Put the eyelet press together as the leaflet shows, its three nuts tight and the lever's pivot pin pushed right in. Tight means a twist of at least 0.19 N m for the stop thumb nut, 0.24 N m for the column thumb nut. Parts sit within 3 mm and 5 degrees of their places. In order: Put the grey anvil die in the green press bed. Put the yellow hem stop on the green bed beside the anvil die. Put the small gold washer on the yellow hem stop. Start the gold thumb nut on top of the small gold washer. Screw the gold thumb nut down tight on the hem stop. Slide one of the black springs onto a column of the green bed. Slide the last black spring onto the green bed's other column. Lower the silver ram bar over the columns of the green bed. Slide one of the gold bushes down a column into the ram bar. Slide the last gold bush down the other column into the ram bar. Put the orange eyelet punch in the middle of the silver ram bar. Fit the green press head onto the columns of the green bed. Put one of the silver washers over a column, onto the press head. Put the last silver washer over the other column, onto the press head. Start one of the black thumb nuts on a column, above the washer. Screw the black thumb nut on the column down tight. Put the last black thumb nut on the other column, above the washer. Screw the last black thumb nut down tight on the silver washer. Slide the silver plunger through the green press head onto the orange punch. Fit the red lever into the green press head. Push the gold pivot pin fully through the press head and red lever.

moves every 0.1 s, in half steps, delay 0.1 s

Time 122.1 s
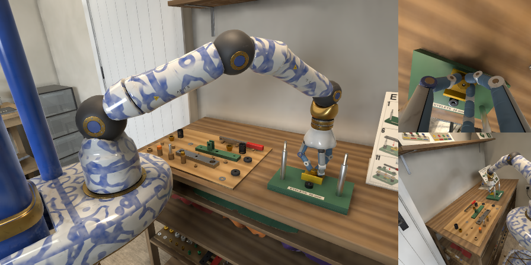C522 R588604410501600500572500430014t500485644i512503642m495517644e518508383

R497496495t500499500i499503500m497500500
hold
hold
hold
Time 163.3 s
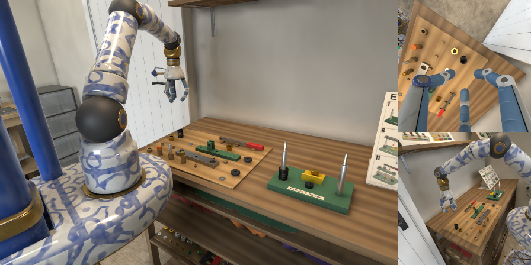C522 R470564512499600501559500581042t500471647i525514647m475515646e447481436

R502500498
hold
hold
R500514500
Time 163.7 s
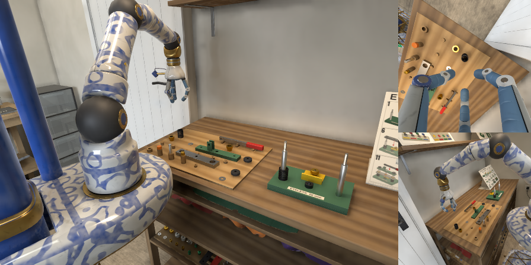C522 R470564512500600500559500581042t500471647i525514647m475515646e447482436

R500532500500498500500
R500550500
R500564500500498500500
R500580500500496500500
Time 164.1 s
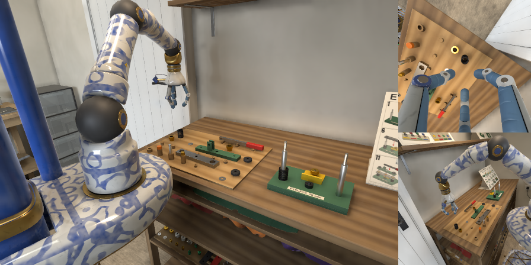C522 R470574512500600500558500581042t500471647i525514647m475515646e447484439

R500586500500496500500
R500580498500496500500
R500568498
R500552500
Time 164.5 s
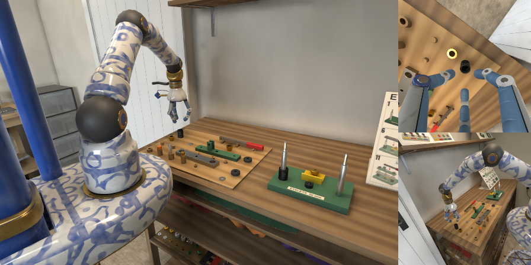C522 R470592512500600499556501583042t500471647i525514647m475515646e449491444

R500536500502498500500
R500518500
hold
R500500500
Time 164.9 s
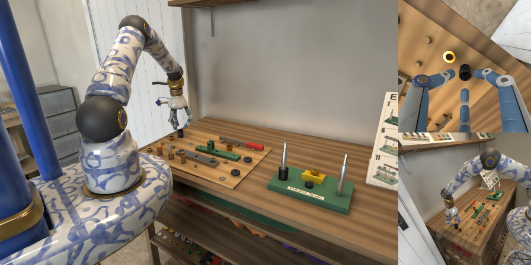C522 R470597512500600500555500583042t500471647i525514647m475515646e449493445

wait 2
R502510500
R504522501
R504528501
R502524500500502498500
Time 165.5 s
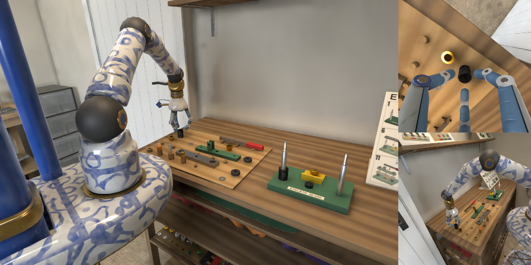C522 R471600512500600500555500584042t500471647i525514647m475515646e450494446

R500514500
R500504500500500500500
hold
hold
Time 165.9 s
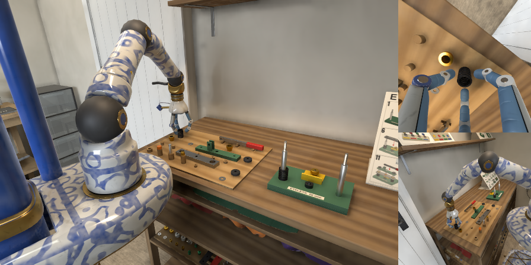C522 R471603512500600500556500583042t500471647i525514647m475515646e450496447

Rt500504500i497498500m501499501
Rt500506500i495497500m503498501
Rt500506500m504498500
Rt500506500i495497500m505497500
Rt500506500i495497500m505497500
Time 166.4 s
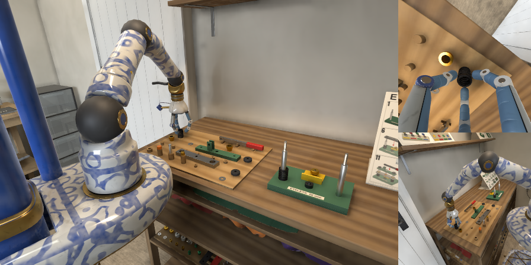C522 R471603512500600500556500583032t500477647i521512647m478513647e450496447

Rt500501500i495497500m505497500
Ri499499500m505497500
Rm505497499
Rt500507498i493497497m505498498
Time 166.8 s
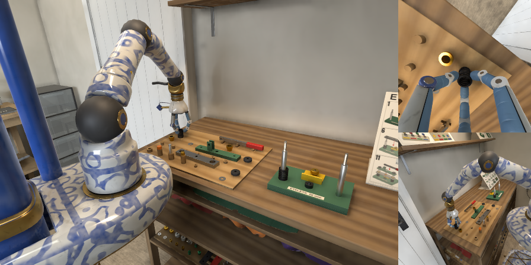C522 R471603512500600500556500583026t500478647i519510648m482510647e450496447

Rt500511496i488494495m508496496
Rt500511496i487493494m509495495
Rt500509496
R500496500
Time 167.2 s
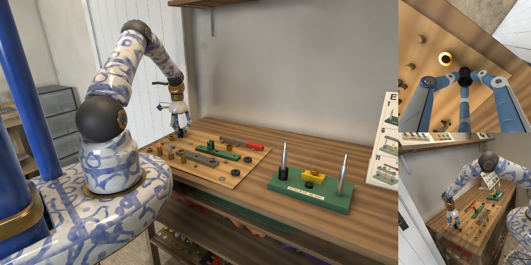C522 R471603512500600500556500583024t500481647i518511647m483510647e450496447

R503480497
R508462491500498500500
R524450474500494500500
R543448454500490500500i488491494m510495495
